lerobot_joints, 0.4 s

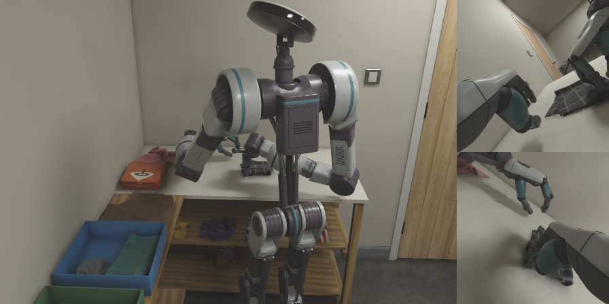R joints 17 21 -45 119 -15 -90 62, 508 -41 822, 6 -1 -100, 96 -27 6, 0, tips 23 49 154, 32 65 156, 6 56 152. L joints 42 13 -26 60 104 -76 -89, 701 -29 868, -2 -67 -74, 1 74 -67, 34, tips 22 -31 153, 30 -85 154, 6 -85 155. Torso joints 562. Base. Camera -1352 651 1815, 87 -28 -41, -30 -95 0
{"right_j1.pos": 17.3, "right_j2.pos": 21.0, "right_j3.pos": -44.9, "right_j4.pos": 118.6, "right_j5.pos": -14.5, "right_j6.pos": -90.4, "right_j7.pos": 61.5, "right_grip.pos": 0, "right_thumb_x.pos": 23.2, "right_thumb_y.pos": 48.9, "right_thumb_z.pos": 153.9, "right_index_x.pos": 32.4, "right_index_y.pos": 65.3, "right_index_z.pos": 155.5, "right_middle_x.pos": 6.3, "right_middle_y.pos": 55.7, "right_middle_z.pos": 151.9, "left_j1.pos": 42.5, "left_j2.pos": 13.3, "left_j3.pos": -26.4, "left_j4.pos": 60.4, "left_j5.pos": 104.0, "left_j6.pos": -75.7, "left_j7.pos": -88.8, "left_grip.pos": 28, "left_thumb_x.pos": 21.6, "left_thumb_y.pos": -30.8, "left_thumb_z.pos": 153.0, "left_index_x.pos": 29.7, "left_index_y.pos": -84.9, "left_index_z.pos": 154.4, "left_middle_x.pos": 5.7, "left_middle_y.pos": -85.1, "left_middle_z.pos": 154.8, "t1.pos": 561.9, "forward.pos": 0.0, "left.pos": 0.0, "turn_left.pos": 0.0}

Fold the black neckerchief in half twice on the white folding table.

{"right_j1.pos": 16.9, "right_j2.pos": 21.5, "right_j3.pos": -45.6, "right_j4.pos": 119.9, "right_j5.pos": -17.2, "right_j6.pos": -89.8, "right_j7.pos": 62.1, "right_grip.pos": 0, "right_thumb_x.pos": 25.7, "right_thumb_y.pos": 83.3, "right_thumb_z.pos": 138.3, "right_index_x.pos": 28.0, "right_index_y.pos": 41.4, "right_index_z.pos": 144.4, "right_middle_x.pos": 7.4, "right_middle_y.pos": 49.9, "right_middle_z.pos": 148.2, "left_j1.pos": 42.4, "left_j2.pos": 13.3, "left_j3.pos": -26.4, "left_j4.pos": 60.5, "left_j5.pos": 104.0, "left_j6.pos": -75.7, "left_j7.pos": -88.8, "left_grip.pos": 28, "left_thumb_x.pos": 21.6, "left_thumb_y.pos": -30.9, "left_thumb_z.pos": 153.0, "left_index_x.pos": 29.7, "left_index_y.pos": -85.0, "left_index_z.pos": 154.4, "left_middle_x.pos": 5.7, "left_middle_y.pos": -85.3, "left_middle_z.pos": 154.0, "t1.pos": 561.9, "forward.pos": -0.1, "left.pos": 0.1, "turn_left.pos": 0.0}
